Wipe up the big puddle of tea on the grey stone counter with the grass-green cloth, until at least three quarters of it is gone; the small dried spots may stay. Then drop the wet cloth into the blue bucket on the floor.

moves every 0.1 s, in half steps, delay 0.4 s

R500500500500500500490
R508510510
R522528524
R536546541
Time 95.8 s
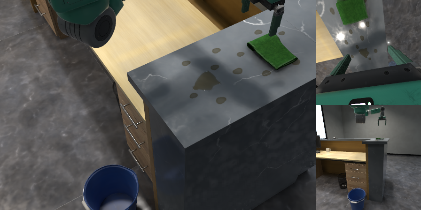C551 R565680464500600500549500413110e502638521

R547560553
R555570562
R555574562
R554576560
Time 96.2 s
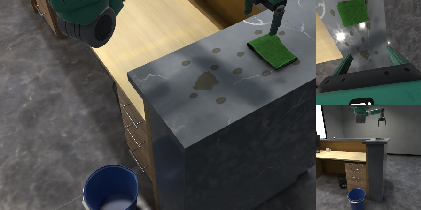C551 R569685468500600500549500413100e503642522

R552580558
R549582555
R546586551
R541586544
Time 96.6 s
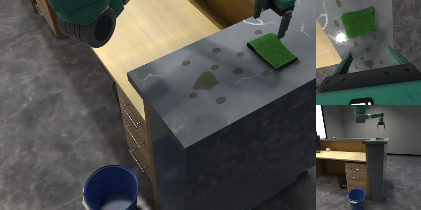C551 R582702483499600500549500413100e505651523

R533582536
R524574525
R516558517
R510538510
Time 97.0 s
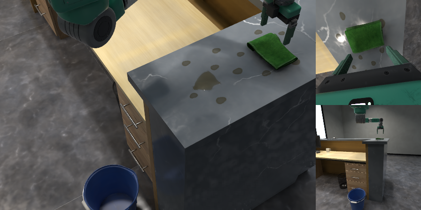C551 R590718492499600500549500413100e509660522

hold
hold
R500500500
hold
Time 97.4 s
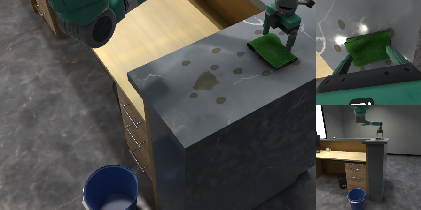C551 R593730496500600500549500413100e511667520

R500502500
R500506500
R500512500
R500512500
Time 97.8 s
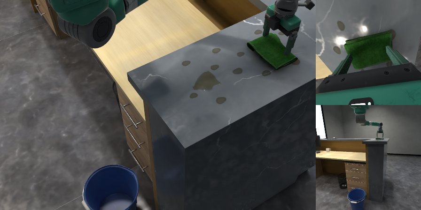C551 R593731496500600500549500413100e510667520

R500512500
R500512500
R500512498
R500512498
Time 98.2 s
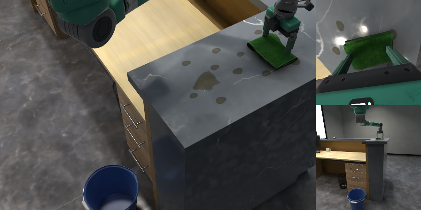C551 R593733496500600500549500413100e511668520

R500512500
R500512500
R500512500
R500514500
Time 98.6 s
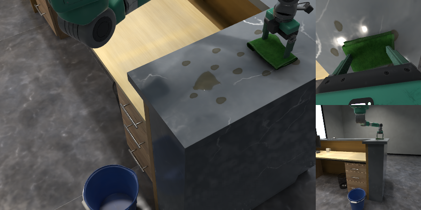C551 R593735496500600500549500413100e511669520

R500498500
hold
hold
hold
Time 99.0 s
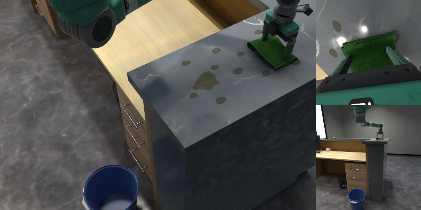C551 R594737496500600501549501413100e511670520

hold
hold
R500504500
R500506500
